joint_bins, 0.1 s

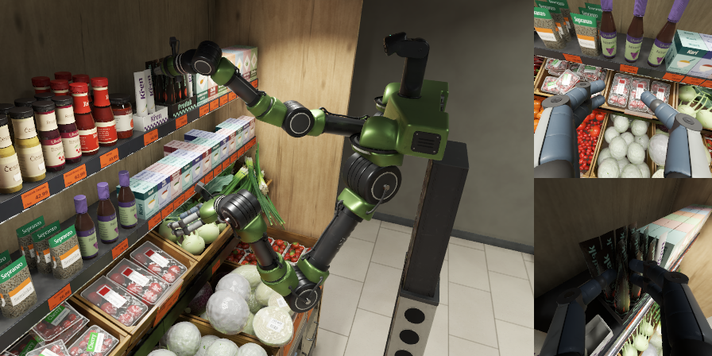R joints -40 93 37 -45 -71 131, 787 96 1174, 65 -69 -31, -70 -71 10, 17, tips 0 -18 145, 12 17 147, -12 17 147. L joints 45 25 130 72 -107 84, 550 440 850, 86 12 -50, 13 -99 0, 49, tips 0 34 146, 12 -33 147, -12 -33 147. Torso joints 840. Camera -5 1294 1468, 31 -85 -43, -93 -36 5

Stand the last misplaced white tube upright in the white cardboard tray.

128 134 119 127 130 130 36 128 128 128 128 128 128 128 128 128 128 128 128 128 128 128 101 128 128 128 128 128 128 128 128 128 128
